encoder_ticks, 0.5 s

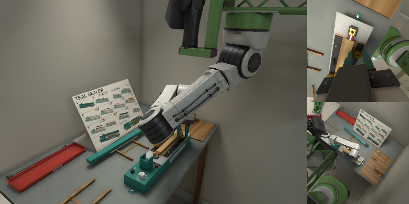R joints -62 59 114 134 -52 -96 -18, 545 -73 87, 0 0 -100, -86 -52 1, 30. Torso joints 482. Base. Camera 208 762 617, 49 -79 -37, -84 -54 3
1345,2716,3345,3575,1456,951,1843,30,482,0,0,2048

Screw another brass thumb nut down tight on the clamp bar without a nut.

1353,2727,3349,3571,1451,963,1869,14,482,0,0,2048
